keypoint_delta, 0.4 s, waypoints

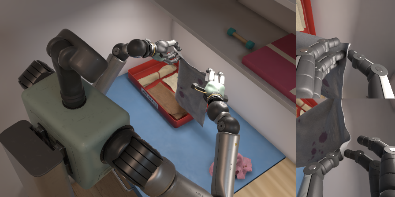R 261 964 1019, 4 25 97, 34 -91 22, 0, tips 0 -12 146, 23 30 147, 0 5 143, -23 30 147. L 135 964 1205, 76 45 48, 38 -90 23, 0, tips 0 11 145, 23 -19 146, 0 -6 144, -23 -19 147. Base. Camera 1349, 0 73 69, 100 -1 0

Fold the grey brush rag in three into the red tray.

R500499500t500504498i500500500m500492496r500501501 L501499500501497501497505498t500497499i500500500m500507497r500500500 B500500500
